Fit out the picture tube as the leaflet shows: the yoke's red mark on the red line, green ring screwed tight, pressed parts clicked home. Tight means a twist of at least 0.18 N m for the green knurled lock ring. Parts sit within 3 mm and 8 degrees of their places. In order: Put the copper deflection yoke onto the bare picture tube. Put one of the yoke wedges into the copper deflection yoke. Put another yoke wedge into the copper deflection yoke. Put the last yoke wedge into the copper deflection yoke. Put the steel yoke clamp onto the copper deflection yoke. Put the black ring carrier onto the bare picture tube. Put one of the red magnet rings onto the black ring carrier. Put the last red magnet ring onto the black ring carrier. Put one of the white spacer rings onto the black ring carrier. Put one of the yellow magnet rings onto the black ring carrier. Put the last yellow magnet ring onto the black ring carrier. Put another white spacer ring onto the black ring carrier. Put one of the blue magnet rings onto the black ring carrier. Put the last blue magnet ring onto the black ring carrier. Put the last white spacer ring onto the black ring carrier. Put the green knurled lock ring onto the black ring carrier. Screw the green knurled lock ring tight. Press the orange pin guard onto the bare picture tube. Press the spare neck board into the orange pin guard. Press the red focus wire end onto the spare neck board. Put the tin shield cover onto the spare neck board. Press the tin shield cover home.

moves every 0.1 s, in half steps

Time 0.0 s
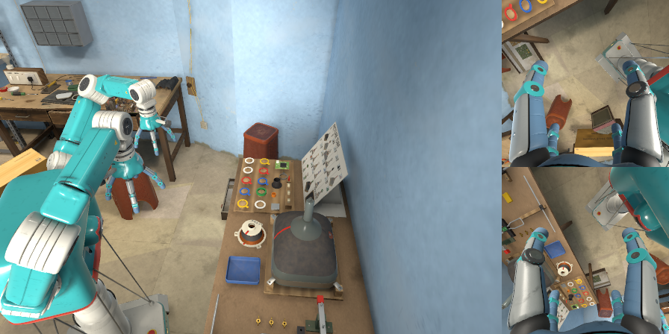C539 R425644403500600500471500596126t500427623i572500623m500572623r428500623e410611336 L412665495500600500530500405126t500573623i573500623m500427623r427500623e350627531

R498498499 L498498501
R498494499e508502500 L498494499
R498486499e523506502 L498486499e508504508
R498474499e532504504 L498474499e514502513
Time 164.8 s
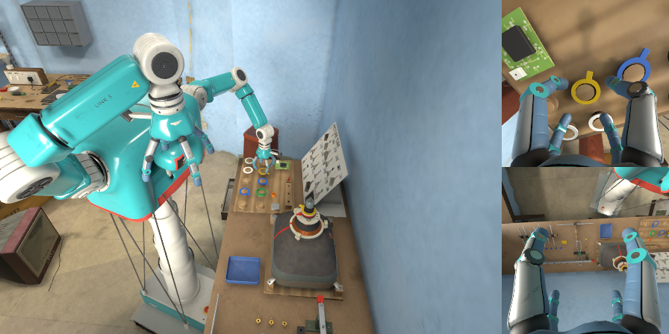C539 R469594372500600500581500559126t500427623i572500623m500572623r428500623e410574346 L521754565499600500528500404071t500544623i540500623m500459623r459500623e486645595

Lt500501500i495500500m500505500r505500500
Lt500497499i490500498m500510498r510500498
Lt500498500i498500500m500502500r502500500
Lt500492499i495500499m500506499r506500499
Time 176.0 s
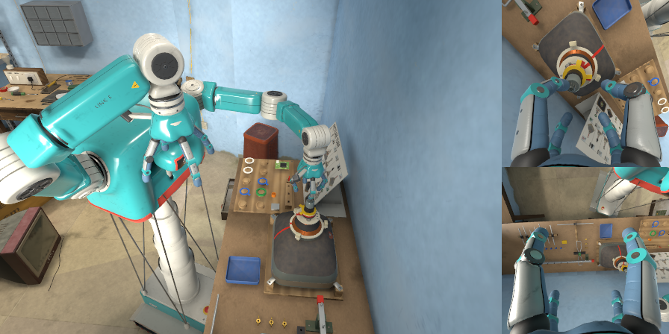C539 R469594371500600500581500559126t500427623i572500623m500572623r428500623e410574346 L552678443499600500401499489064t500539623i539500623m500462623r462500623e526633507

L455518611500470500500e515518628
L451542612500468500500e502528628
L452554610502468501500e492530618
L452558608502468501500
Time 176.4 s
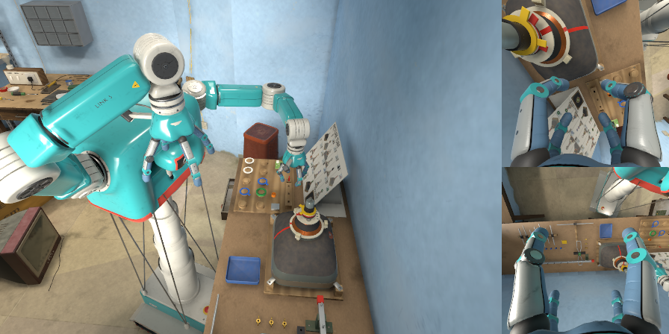C539 R469594371500600500581500559126t500427623i572500623m500572623r428500623e410574346 L542687468499600500406499465064t500539623i539500623m500461623r461500623e527637535

L453560605500468500500
L453560605500468500500
L452560608501468502500e455522605
L453558605501470502500e448518601
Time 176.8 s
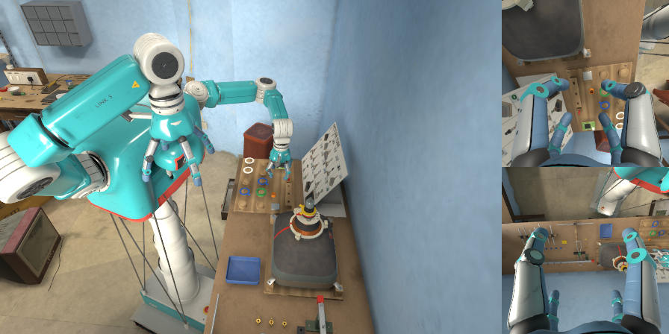C539 R469594372500600500581500559126t500427623i572500623m500572623r428500623e410574346 L532701491499600500418499443064t500539623i539500623m500461623r461500623e520642559

L453560605500468500500
L453560605500468500500
L454558607502468499500
L455558605502470499500
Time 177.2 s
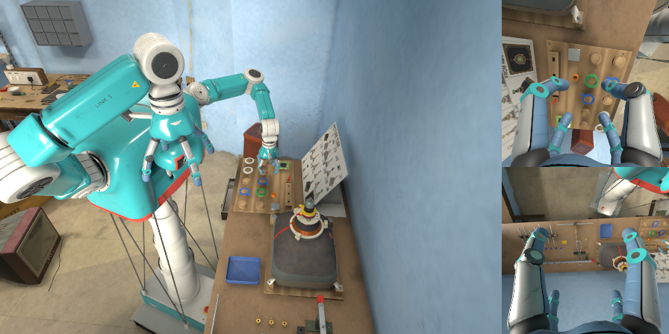C539 R469594372500600500581500559126t500427623i572500623m500572623r428500623e410574346 L522715515499600500434500425064t500539623i539500623m500461623r461500623e506641580

L453560605500470500500
L453560605500468500500
L454560607500468500500
L455558605500470500500
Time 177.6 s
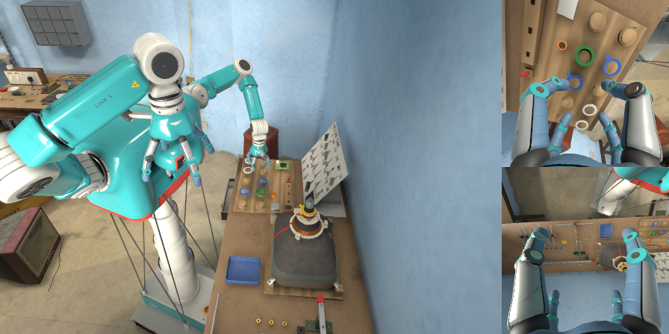C539 R469594372500600500581500559126t500427623i572500623m500572623r428500623e410574346 L512729538499600500454499411064t500539623i539500623m500461623r461500623e492633592

L456558607500468500500
L456558607500468500500
L456562600502468499500
L460568591502468499500
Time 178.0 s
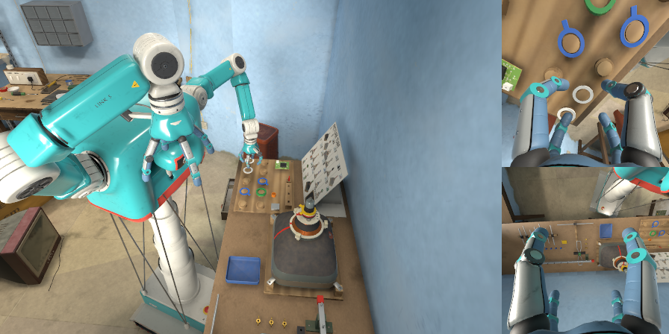C539 R469594372500600500581500559126t500427623i572500623m500572623r428500623e410574346 L503743561499600500477500403064t500539623i539500623m500461623r461500623e484629596

L472566565500474500500
L486558533500482500500
L494538510500488500500
L498514501
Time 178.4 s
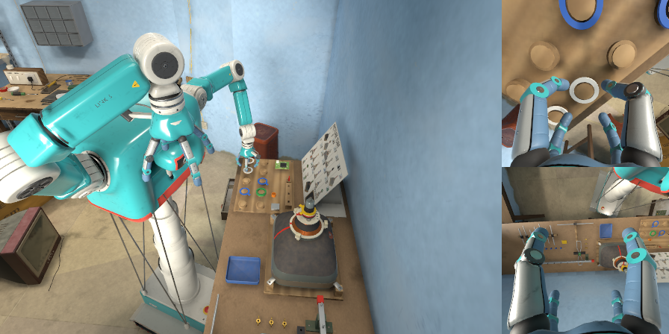C539 R469594372500600500581500559126t500427623i572500623m500572623r428500623e410574346 L500754568499600500490500401064t500539623i539500623m500461623r461500623e482636598

hold
hold
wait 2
L502498499
hold
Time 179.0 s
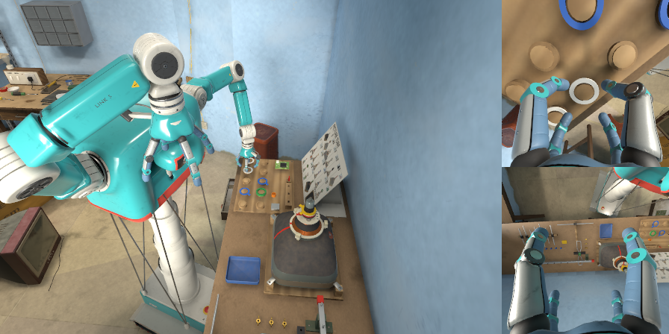C539 R469594372500600500581500559126t500427623i572500623m500572623r428500623e410574346 L500754567499600500489500401064t500539623i539500623m500461623r461500623e482637598

hold
L501516502
L501532504
L499534502
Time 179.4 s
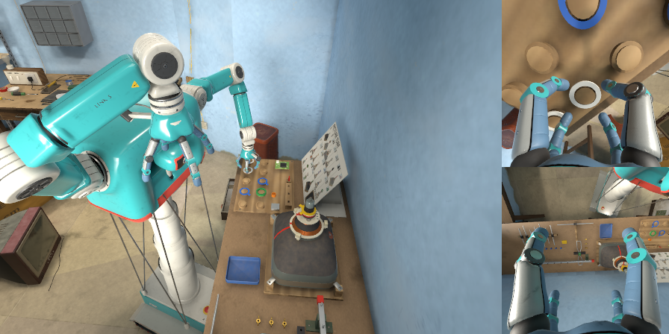C539 R469594372500600500581500559126t500427623i572500623m500572623r428500623e410574346 L500758568499600500489500401064t500539623i539500623m500461623r461500623e482641597

L499526502
L498514501
hold
hold
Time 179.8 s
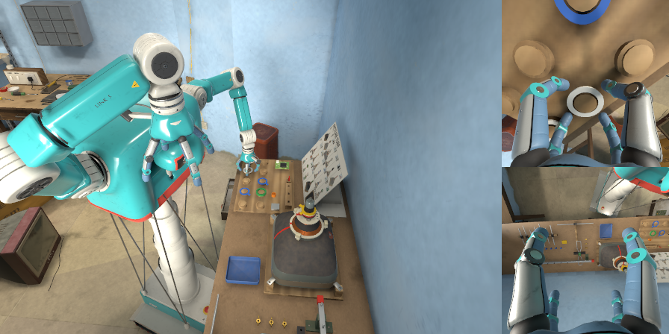C539 R469594372500600500581500559126t500427623i572500623m500572623r428500623e410574346 L500762568499600500489500401064t500539623i539500623m500461623r461500623e482644597

Lt500496500i496500500m500504500r504500500
Lm500505500r505500500
Lt500496500i495500500
Lt500496500i496500500m500505500r505500500
Lt500496500i496500500m500505500r504500500
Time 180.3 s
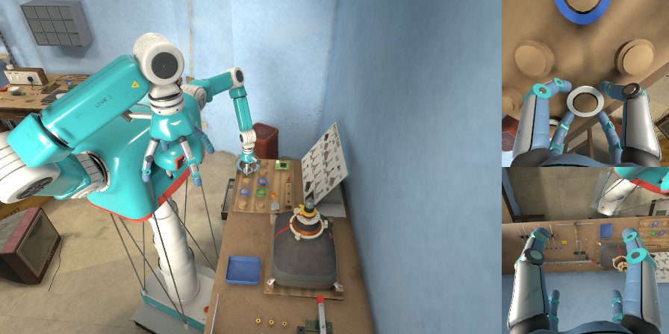C539 R469594372500600500581500559126t500427623i572500623m500572623r428500623e410574346 L500762568499600500489500401055t500534623i535500623m500466623r466500623e482644597

Lt500496500i496500500r504500500
Lt500499500i498500500m500502500r502500500
Lt500496499i494500498m500507498r507500498
Lt500494498i490500497m500510497r510500497
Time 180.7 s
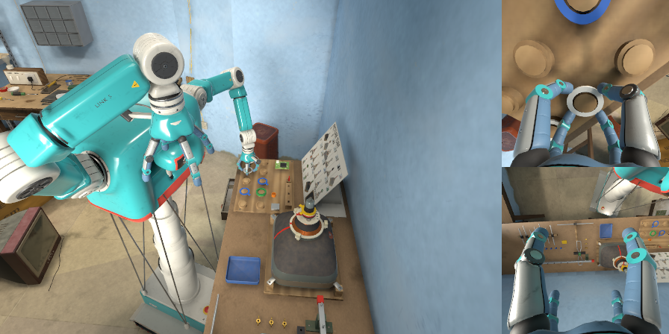C539 R469594372500600500581500559126t500427623i572500623m500572623r428500623e410574346 L500762568499600500489500401049t500532623i532500623m500469623r469500623e482644597

hold
Li492500498r508500498
hold
hold
L500474500
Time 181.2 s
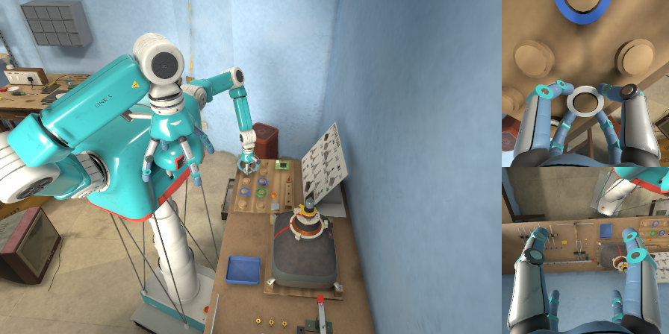C539 R469594372500600500581500559126t500427623i572500623m500572623r428500623e410574346 L500762568499600500489500401047t500531622i531500622m500470623r470500622e482644597

L500446500499500498500
L504416491497500497500
L510398475497500497500
L524406440497498497500
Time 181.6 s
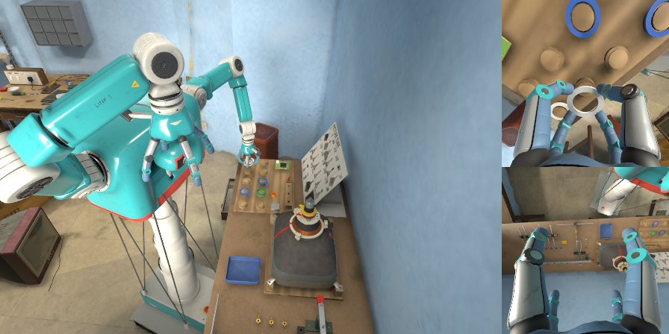C539 R469594372500600500581500559126t500427623i572500623m500572623r428500623e410574346 L501746565501600499489499401047t500531622i531500622m500470623r470500622e482629597

L536422410497498497500
L542430398497500497500
L543432396495500495500
L545432395495500495500e534520481
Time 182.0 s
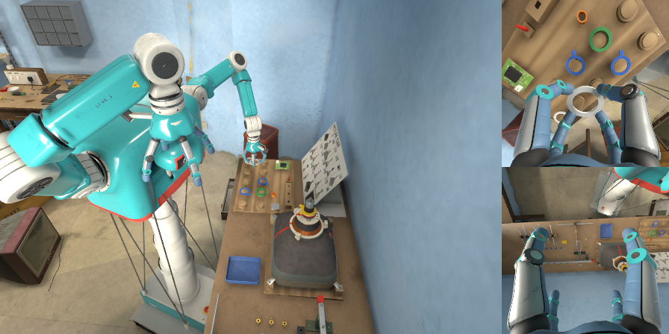C539 R469594372500600500581500559126t500427623i572500623m500572623r428500623e410574346 L510729544504600496490496401047t500531622i531500622m500470623r470500622e486627595

L545432395497498497500e543528476
L544432393497498497500
L543434396495500495500
L543434396495500495500
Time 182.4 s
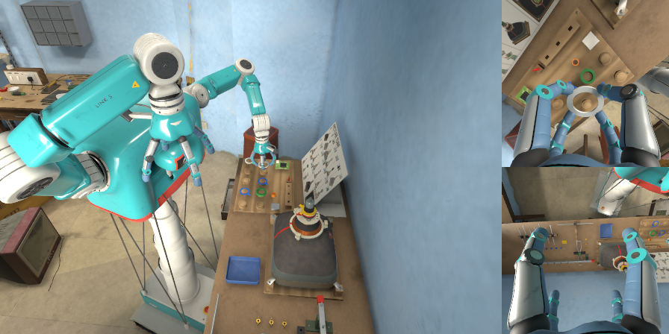C539 R469594372500600500581500559126t500427623i572500623m500572623r428500623e410574346 L520715520507600493490494401047t500531622i531500622m500470623r470500622e496635589

L543432396497498495500
L543432396497498495500
L543434396497500497500
L543434396495500497500
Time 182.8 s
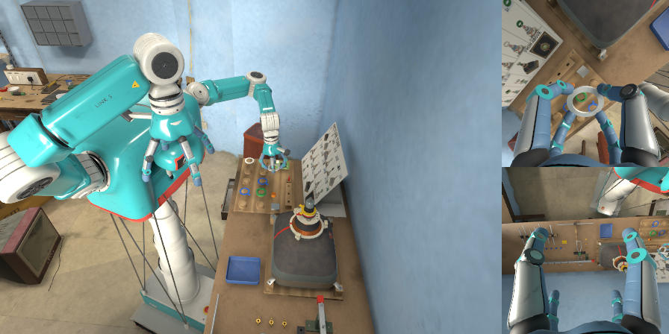C539 R469594372500600500581500559126t500427623i572500623m500572623r428500623e410574346 L530700497510599491491492401047t500531622i531500622m500470623r470500622e511643573

L543432396495498495500
L543432396497498495500
L543432396497500495500
L543432396495500495500
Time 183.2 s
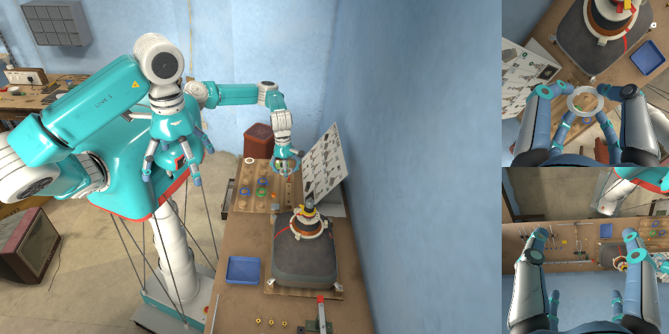C539 R469594372500600500581500559126t500427623i572500623m500572623r428500623e410574346 L539685473513598488491489401047t500531622i531500622m500470623r470500622e523643551

L542434394495500495500
L542448394497500495500
L543464396497498495500
L537482412
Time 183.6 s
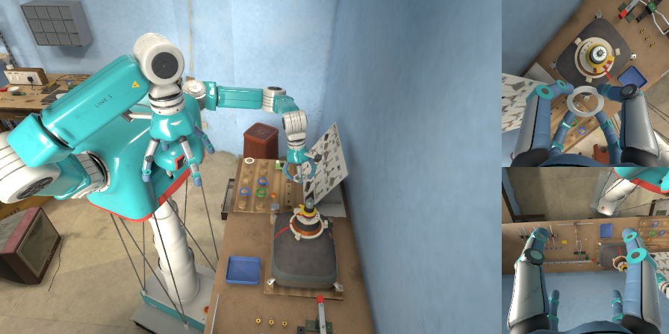C539 R469594372500600500581500559126t500427623i572500623m500572623r428500623e410574346 L549674449516598485492487401047t500531622i531500622m500470622r470500622e528638527

L528494433497500497500
L521502447
L517506456
L509514473
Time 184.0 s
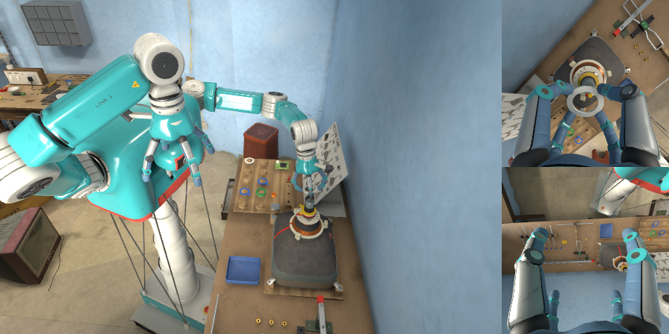C539 R469594372500600500581500559126t500427623i572500623m500572623r428500623e410574346 L555675436517597484491486401047t500531622i531500622m500470622r470500622e527637514

L503526489
L500530500
L499530502
L498530501
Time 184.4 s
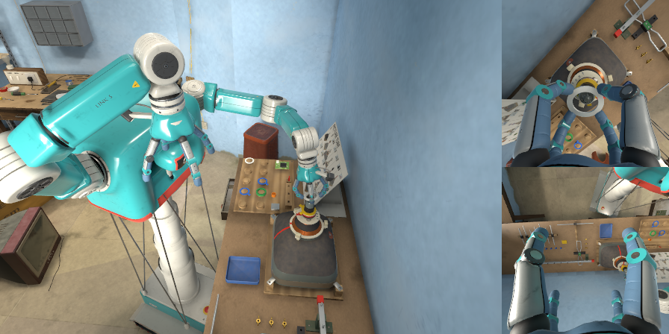C539 R469594372500600500581500559126t500427623i572500623m500572623r428500623e410574346 L556681435517597484491486401047t500531622i531500622m500470622r470500622e527640512

L498530499
L498530501
L499528502i493501499r508501498
L499516502
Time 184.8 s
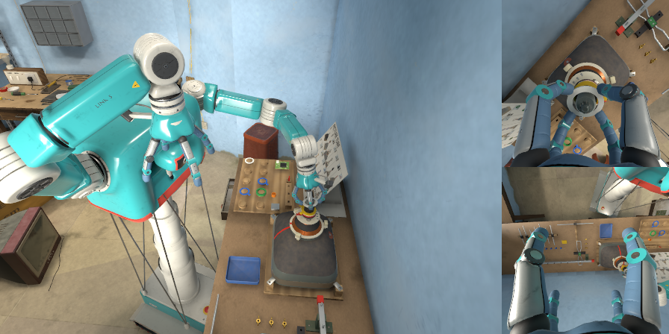C539 R469594372500600500581500559126t500427623i572500623m500572623r428500623e410574346 L556689435517597484491485401047t500531622i531500622m500470622r470500622e526644513

Li493501499r508501498
Li492501498r508501498
Li492501498r508501498
Li492501498r508501498
Li492501498r508501498
Li492501498r508501498
L496496501i492501498r508501498
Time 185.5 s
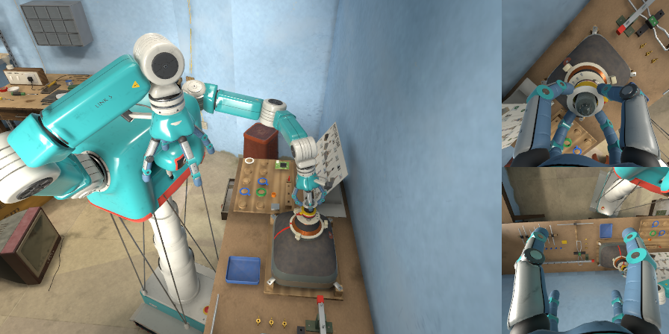C539 R469594372500600500581500559126t500427623i572500623m500572623r428500623e410574346 L555689435517597484491485401047t500531622i531500623m500470623r470500622e526644513

Li492501498r508501498
Li492501498r508501498
Li492502498r508502498
Li492502498r508502498
L499500502i492502498r508502498
L497504503i492502498r508502498
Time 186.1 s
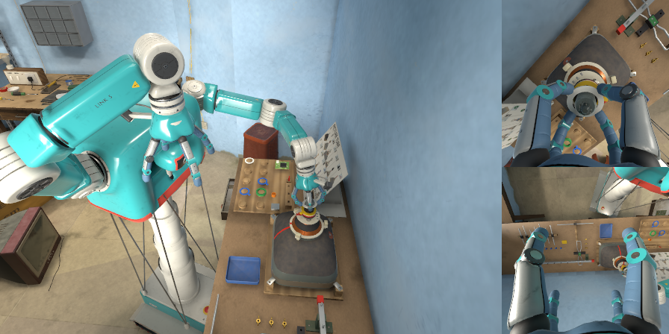C539 R469594372500600500581500559126t500427623i572500623m500572623r428500623e410574346 L555690435517597484491485401047t500531622i531500623m500470623r470500622e526644513

L496506501i492502498r508502498
Li492502498r508502498
L499500498i492502498r508502498
L503500497i492502498r508502498
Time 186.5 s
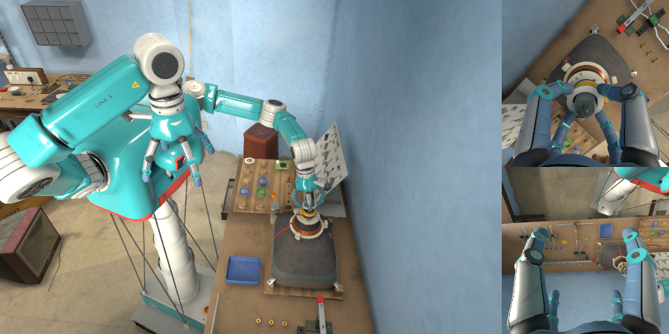C539 R469594372500600500581500559126t500427623i572500623m500572623r428500623e410574346 L555691435517597484491485401047t500531622i531500623m500470623r470500622e526645513

L503500497505500503500i492502498r508502498
L503500497512500513500i492502498r508502498
L503500497518500522500i492502498r508502498
L503502497521500524500i492502498r508502498
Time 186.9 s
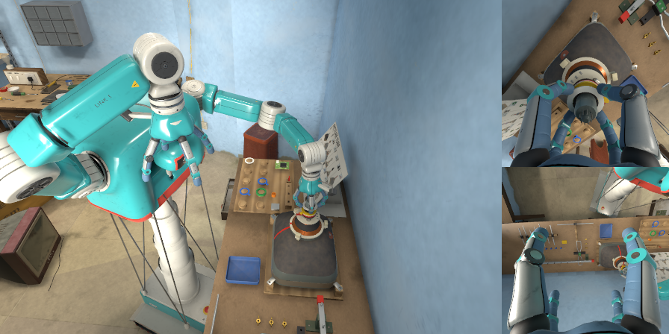C539 R469594372500600500581500559126t500427623i572500623m500572623r428500623e410574346 L556692434506600494493495400047t500531622i530500623m500470623r470500623e525643506

L501502498517500518500i493502498r508502498
L498504501i493502498m500508498r508502498
L496506501i493502498r508502498
L497506503500500500500i493502498r508502498
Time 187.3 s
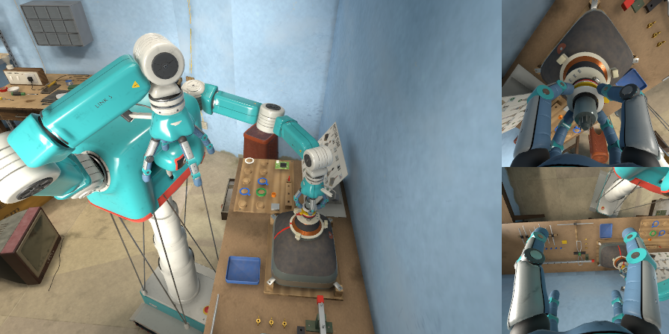C539 R469594372500600500581500559126t500427623i572500623m500572623r428500623e410574346 L556693434500600500493500400047t500531622i530500623m500470623r470500623e523642499

L497506503t500494499i492502498r508502498
L498508501i492502498r508502498
L498508501i492502498r508502498
L499508502i492502498r508502498
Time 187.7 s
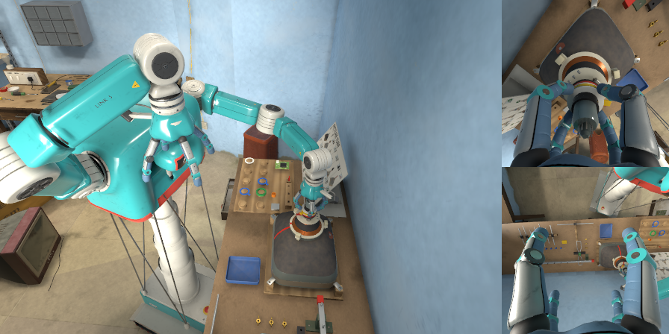C539 R469594372500600500581500559126t500427623i572500623m500572623r428500623e410574346 L556696434499600500493500400047t500531623i530500623m500470623r470500623e523643499

L499504502i492502498r508502498
Li492502498r508502498
L498498501i492502498r508502498
Li492502498r508502498
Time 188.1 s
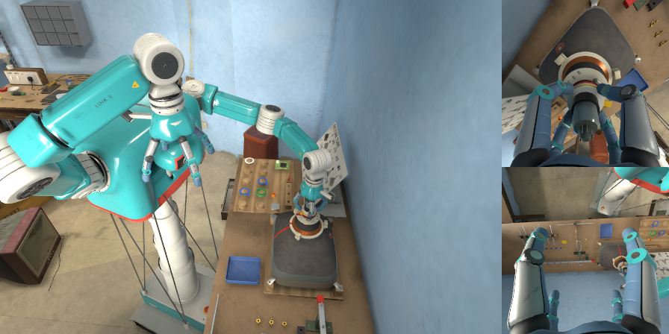C539 R469594372500600500581500559126t500427623i572500623m500572623r428500623e410574346 L556696434500600500493500400047t500531623i530500623m500470623r470500623e523643499

Li492502498r508502498
Li492502498r508502498
Li492502498r508502498
L498500501i492502498r508502498
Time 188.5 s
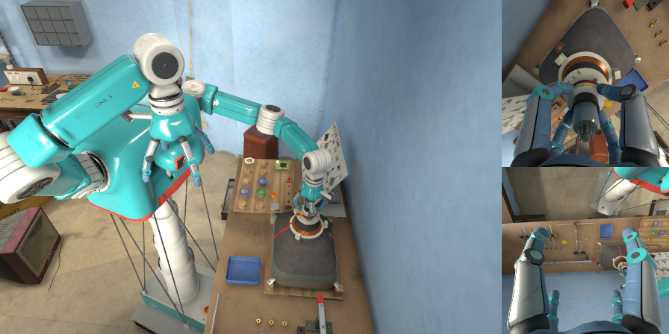C539 R469594372500600500581500559126t500427623i572500623m500572623r428500623e410574346 L556696434500600500493500400047t500531623i530500623m500470623r470500623e523643499

Li492502498r508502498
Li492502498r508502498
Li492502498r508502498
Li492502498r508502498
Li492502498r508502498
Lt500497499i495501499m500505499r505501499
Lt500499500i499500500m500501500r501500500
Lt500501500i501500500m500499500r499500500
Lt500503500i503500500m500497500r497500500
hold
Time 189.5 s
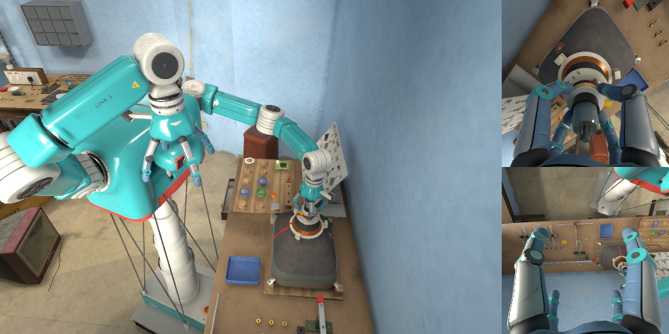C539 R469594372500600500581500559126t500427623i572500623m500572623r428500623e410574346 L556696434500600500493500400050t500532623i532500623m500469623r468500623e523643499

hold
L498486501t500505500i506500500m500494500r494500500
L498460501500496500500t500505500m500494500
L497432503500488500500r495500500
